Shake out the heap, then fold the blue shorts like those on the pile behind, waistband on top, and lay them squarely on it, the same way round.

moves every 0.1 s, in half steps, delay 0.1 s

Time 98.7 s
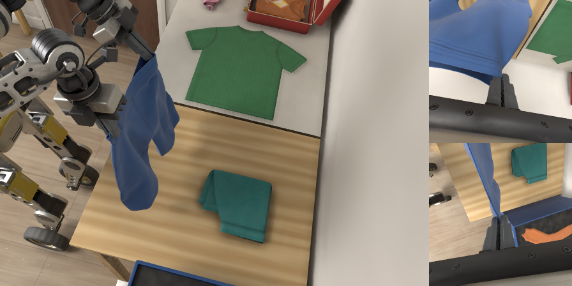C560 R467652338528596493593471477003e394614302 L480654394567572483524500597002e443634471

R445598513504500522500e499528468 L445598513505500521500e505530516
R465584506505500516500e501524474 L467584509505500514500
R516498495500500497500 L518500497500500497500
R525472494 L525472494498500494500
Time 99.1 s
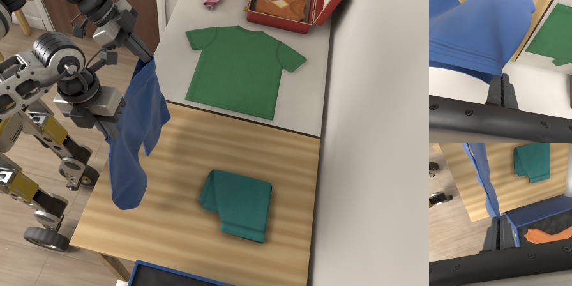C560 R463660339522597495594477476003e395617299 L477662395563576484524500597002e443638473

R510488497498500497500
hold
hold
hold
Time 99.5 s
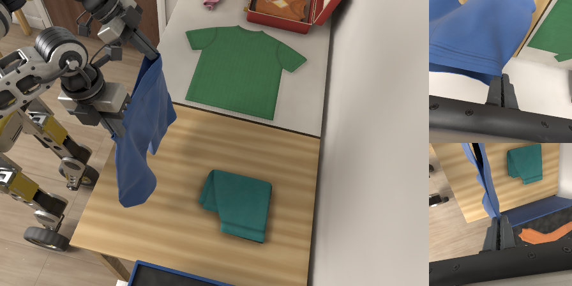C560 R466657338525597493594474477003e395616299 L480659394565575484525500597002e443637473

hold
hold
hold
hold
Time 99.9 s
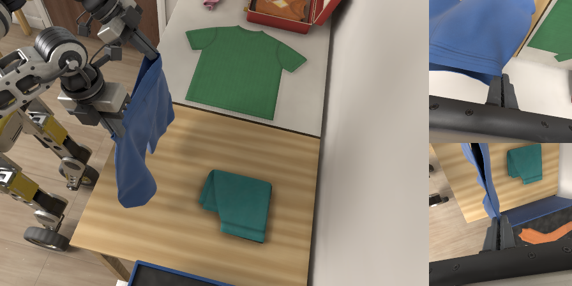C560 R466657338525597493594474477003e395616299 L479659394565575484525500597002e443637473

hold
hold
hold
hold
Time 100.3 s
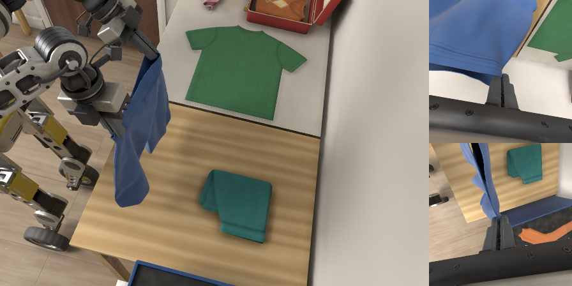C560 R466657338525597493594474477003e395616299 L479659394565575484525500597002e443637473

hold
hold
hold
hold
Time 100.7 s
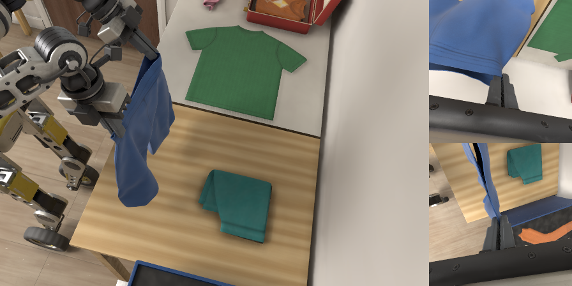C560 R466657338525597493594474477003e395616299 L480659394565575484524500597002e443637473

hold
hold
hold
hold
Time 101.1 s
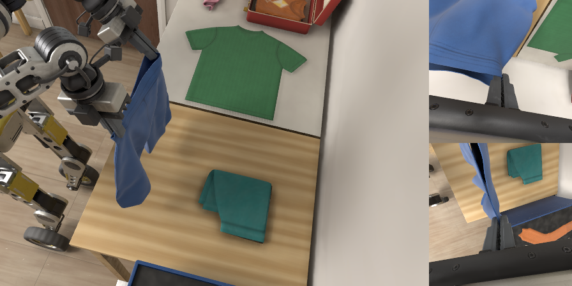C560 R466657338525597493594474477003e395616299 L479659394565575484525500597002e443637473

hold
hold
hold
hold
